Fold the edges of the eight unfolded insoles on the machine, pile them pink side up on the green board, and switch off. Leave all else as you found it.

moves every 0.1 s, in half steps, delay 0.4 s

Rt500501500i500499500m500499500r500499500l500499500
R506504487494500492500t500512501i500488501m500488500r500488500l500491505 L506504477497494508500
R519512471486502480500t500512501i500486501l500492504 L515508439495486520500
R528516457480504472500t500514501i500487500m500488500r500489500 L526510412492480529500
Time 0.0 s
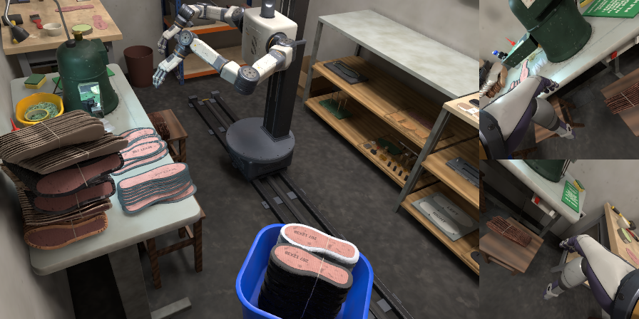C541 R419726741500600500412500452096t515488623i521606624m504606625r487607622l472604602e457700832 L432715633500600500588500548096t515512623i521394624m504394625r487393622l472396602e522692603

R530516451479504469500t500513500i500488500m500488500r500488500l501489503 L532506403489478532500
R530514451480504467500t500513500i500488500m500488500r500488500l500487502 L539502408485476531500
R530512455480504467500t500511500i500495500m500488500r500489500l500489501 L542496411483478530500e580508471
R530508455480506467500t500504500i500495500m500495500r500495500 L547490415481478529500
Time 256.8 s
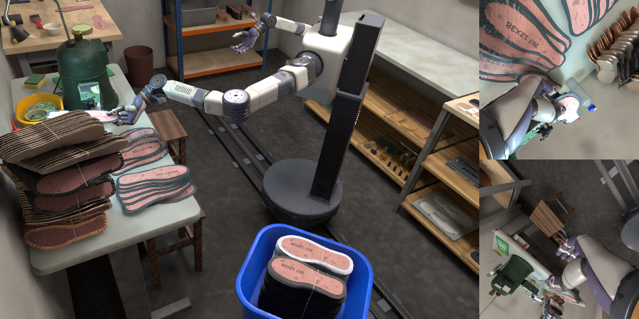C541 R506698717417498444491599510047t515516624i521578625m504578625r488578622l473580610e623698762 L396698531411486457507402519000t515461623i521446626m504447624r488449621l472450610e512675525

hold
hold
hold
hold
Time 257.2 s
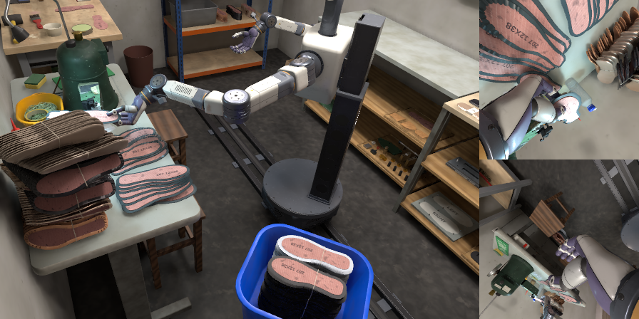C541 R506698717417498444491599510047t515516624i521578625m504577625r488578622l473580610e623698762 L396698531411485457507402519000t515461623i521446626m504447624r488449621l472450610e512675525

hold
hold
hold
hold
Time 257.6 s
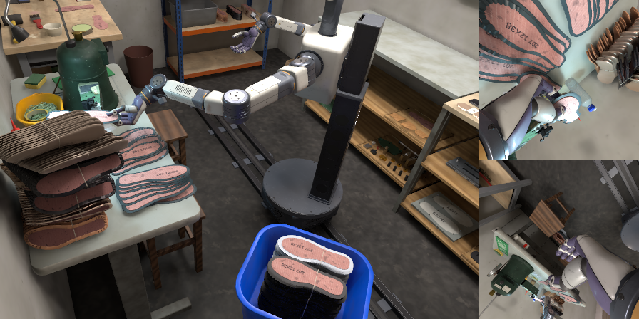C541 R506698717417498444491599510047t515516624i521578625m504577625r488578622l473580610e623698762 L396698531411485457507402519000t515461623i521446626m504447624r488449621l472450610e512675525

hold
L495498502506508496500
L492496506512516491500
L492494504511514493500
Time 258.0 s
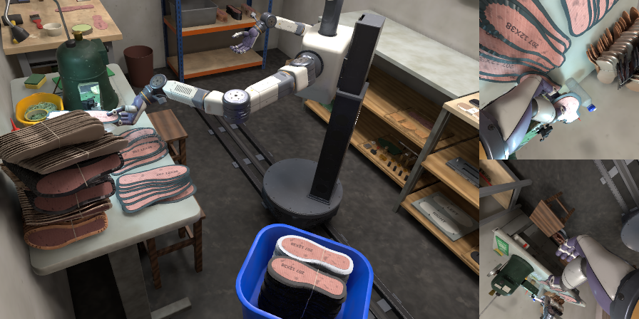C541 R506698717417498444491599510047t515516624i521578625m504577625r488578622l473580610e623698762 L396698531411485457507402519000t515461623i521446626m504447624r488449621l472450610e512675525

L497498503
L497500509500502500500
L497502514
L497506514
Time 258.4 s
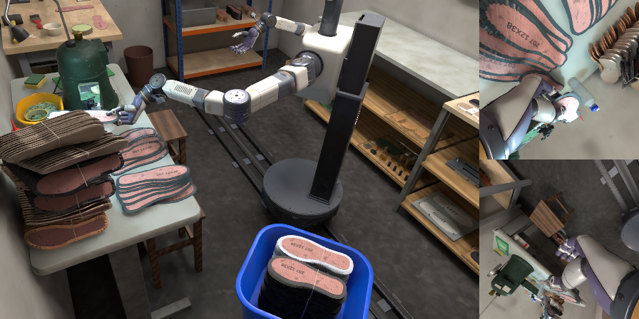C541 R506698717417498444491599510047t515516624i521578625m504578625r488578622l473580610e623698762 L395698532409490461505401516000t515461623i521446626m504447624r488449621l472450610e512675524

L499510508
L500510506
L499506510
L498502512
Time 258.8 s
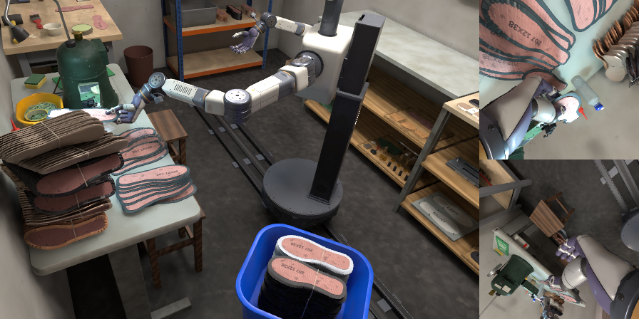C541 R506698717417498444491599510047t515516624i521578625m504577625r488578622l473580610e623698762 L395697533407491464504401513000t515461623i521446626m504447624r488449621l472450610e512675525

L496500511
L496500511
L496500511
L498500512500502500500
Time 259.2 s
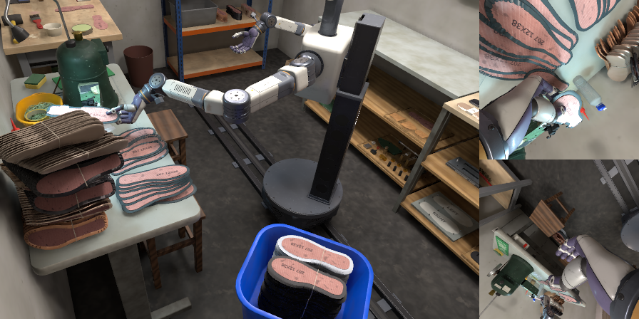C541 R506698717417498444491599510047t515516624i521578625m504577625r488578622l473580610e623698762 L395699535407491463504401513000t515461623i520446626m504447624r488449621l472450610e512675525

L499498510500504500500
L508500507i500508497m500501500
L515500505500504500500
L522500503500504500500
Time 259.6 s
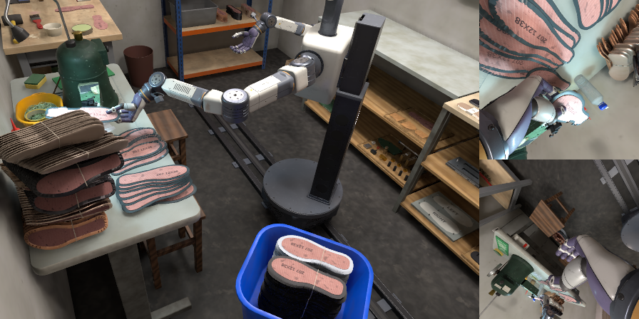C541 R506698717417498444491599510047t515516624i521578625m504577625r488578622l473580610e623698762 L394699537407491463504401513000t515461623i521446626m504447624r488449621l472450610e511676527

L522500503500504500500
L522502503
L521500505
L521500507
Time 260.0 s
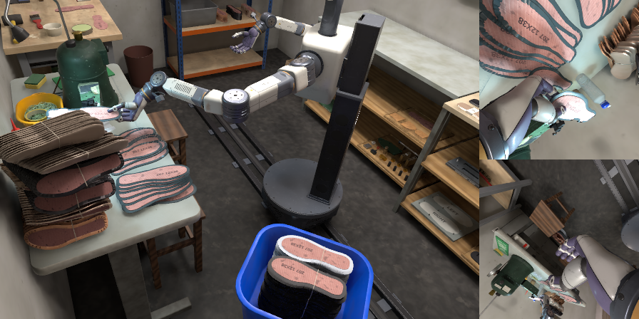C541 R506698717417498444491599510047t515516624i521578625m504577625r488578622l473580610e623698762 L396699539406491466504401513000t515461623i521446626m504447624r488450621l472450610e512675525

L520500509500496500500
L521500514500494500500
L520500515500492500500
L520500515500492500500
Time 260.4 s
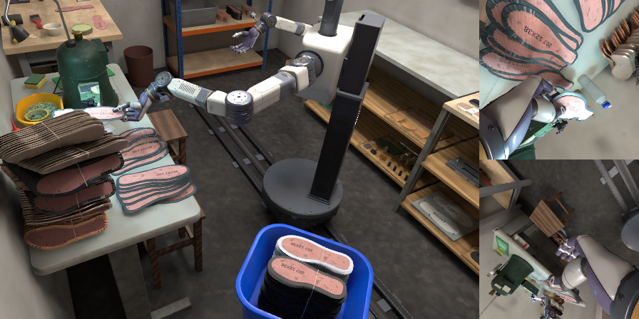C541 R506698717417498444491599510047t515516624i521578625m504577625r488578622l473580610e623698762 L400699540406491467504401513000t515461623i521446626m504447624r488449621l472450610e515675522

L520500515500492500500
L521498514500492500500t500489497m500502499
L519500513500494500500
L519500513500494500500
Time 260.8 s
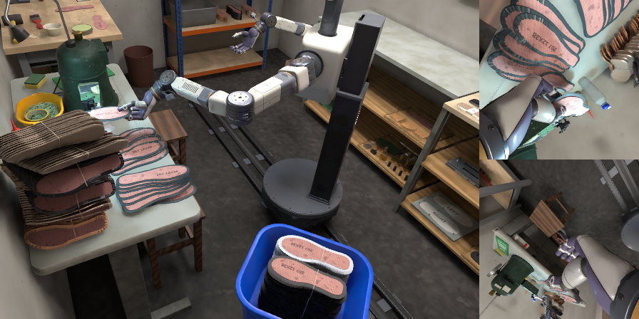C541 R506698717417498444491599510047t515516624i521578625m504577625r488578622l473580610e623698762 L404699542407492464504401513000t515461623i521446626m504447624r488449621l472450610e515675522

L519500511
L519500511500496500500
L518500508500496500500
L518500510500494500500
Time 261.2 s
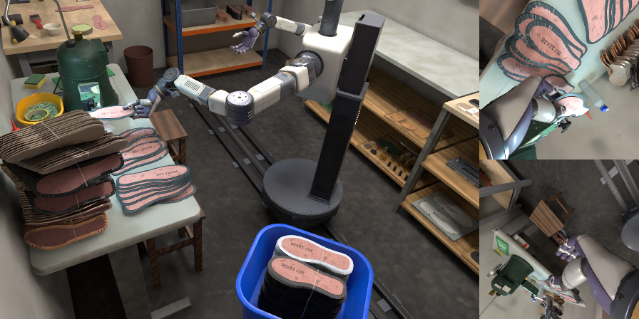C541 R506698717417498444491599510047t515516624i521578625m504577625r488578622l473580610e623698762 L408699545409492459503401513000t515461624i521446626m504447624r488449621l472450610e515675522

L518500510
L518502510500496500500e497494501
L518500508499494502500
L518500508
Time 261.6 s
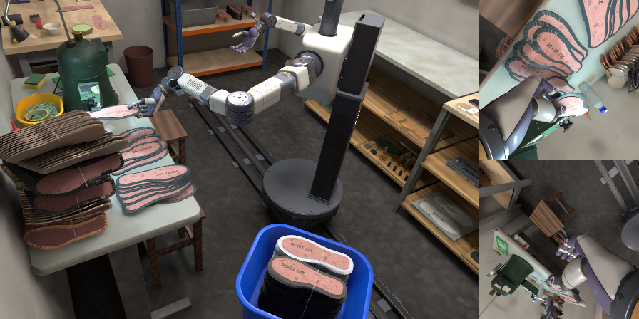C541 R506698717417498444491599510047t515516624i521578625m504577625r488578622l473580610e623698762 L412699547410492457503401513000t515461624i521446626m504447624r488449621l472450610e515675522

L516500508500498500500
L517500506
L518500504
L517500500
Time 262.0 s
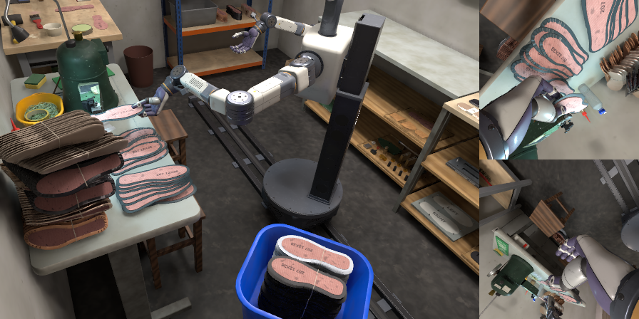C541 R506698717417498444491599510047t515516624i521578625m504578625r488578622l473580610e623698762 L416699549412491454502401514000t515462624i521446626m504447624r488449621l472450610e515675522

L517500495500502500500
L517500495500504500500
L517500495500506500500
L517500495
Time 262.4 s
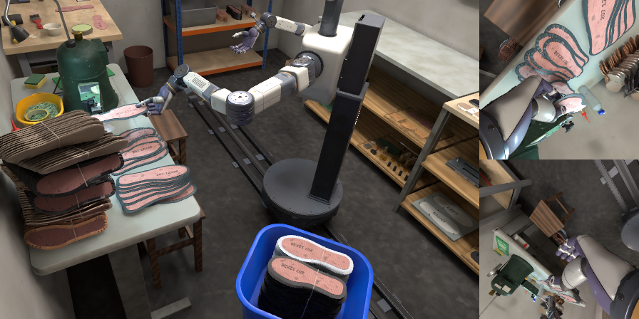C541 R506698717417498444491599510047t515516624i521578625m504578625r488578622l473580610e623698762 L420699550412492453502401514000t515462624i521446626m504447624r488449621l472450610e516674521

L513500498500504500500
L508500501
hold
L500500500
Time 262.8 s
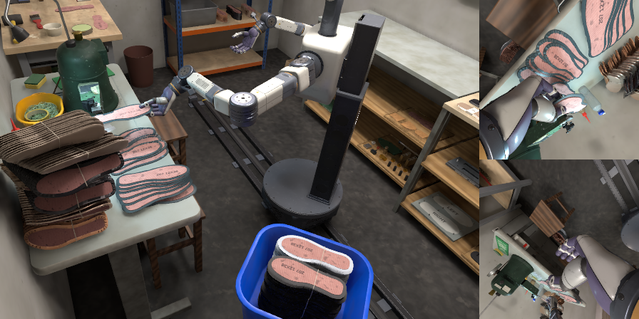C541 R506698717417498444491599510047t515516624i521578625m504578625r488578622l473580610e623698762 L423699549411492455503401514000t515462624i521446626m504447624r488449621l472450610e519674518

Li499507498m500503499
hold
hold
R500500500500498500500 L516498491
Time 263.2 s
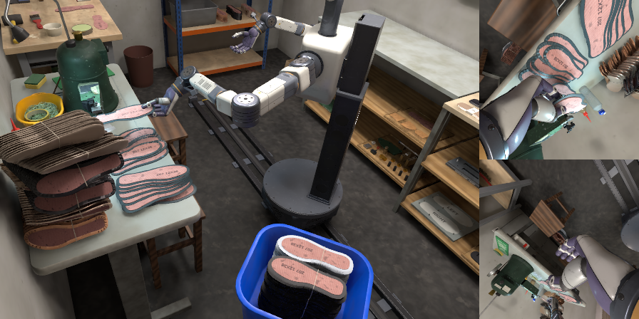C541 R506698717417498444491599510047t515516624i521578625m504577625r488578622l473580610e623698762 L424699549410492457503401513000t515462624i521446626m504447624r488449621l472450610e520673517

R499500502500496500500 L533496480
R499498502500496500500 L546492476
R499498502500496500500 L554488479
R497500503500496500500 L562482486
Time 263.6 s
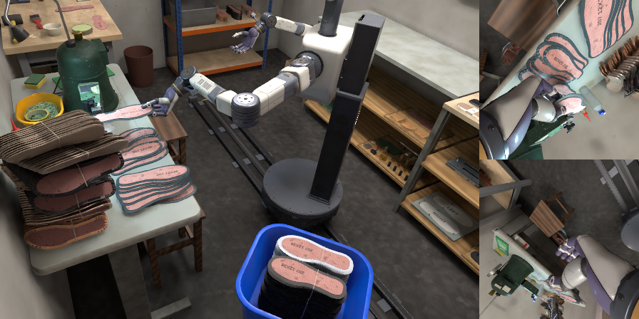C541 R506698717417498444491599510047t515516624i521578625m504577625r488578622l473580610e623698762 L424699549410492457503401513000t515462624i521446626m504448624r488449621l472450610e521673516

R497500503500496500500 L565478495500504500500
R497500501500496500500 L547478516500516500500
R499500502500496500500 L522480541500528500500
R497500503501496498500 L495484570499542502500
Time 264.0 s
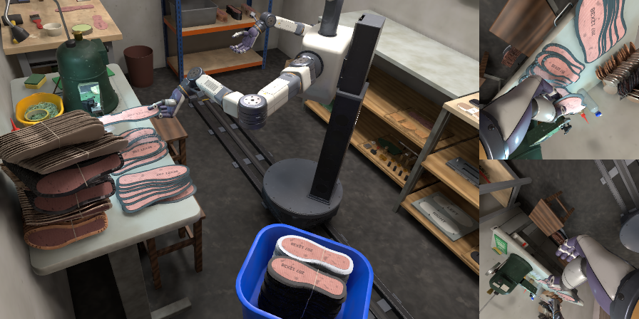C541 R506698717419498442490599510047t515516624i521578625m504577625r488578622l473580610e623698762 L432698545410492457503401513000t515462624i521447626m504448624r488449621l472450610e527671512

R497500503501496498500 L479488590499550502500
R497500503500496500500 L478492607500556500500
R499500502500496500500 L481492614498560499500
R499500502500496500500 L491494618500560500500
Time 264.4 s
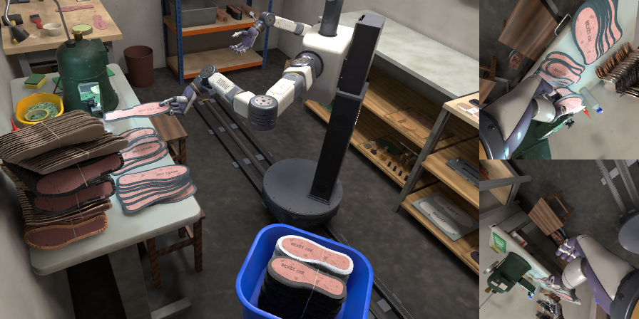C541 R505698717421498439490599510047t515516624i521578625m504578625r488578622l473580610e622698762 L442694548406492466504401513000t515462624i521447626m504448624r488449621l472450610e534668507

R499500502500496500500 L498496620500560500500
R497500503500496500500 L506498623500558500500
R497500503500496500500 L512498623500558500500
R497500501500496500500 L519502621500558500500e471504517
